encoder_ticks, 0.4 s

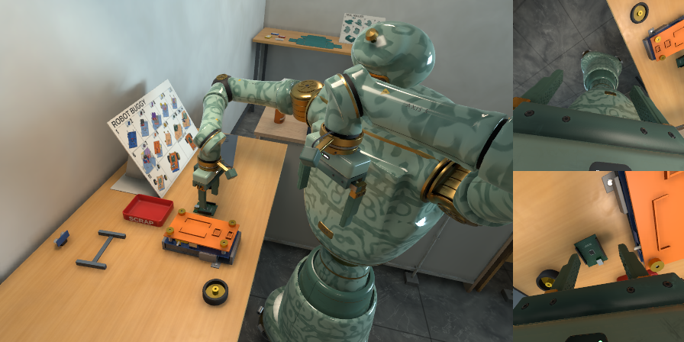R joints 79 69 -85 128 -135 100 85, 380 -291 78, 1 0 -100, 83 56 1, 63. L joints 142 33 -98 121 162 -104 117, 333 102 350, 0 0 -100, 0 -100 0, 110. Torso joints 294. Base. Camera 716 399 728, -49 -66 -57, -84 54 9
2945,2834,1079,3502,507,3180,3014,63,3666,2424,934,3428,3889,864,3379,110,294,0,0,2048

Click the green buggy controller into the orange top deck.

2895,2881,1045,3474,497,3084,2863,63,3667,2423,934,3428,3890,864,3379,110,294,0,0,2048
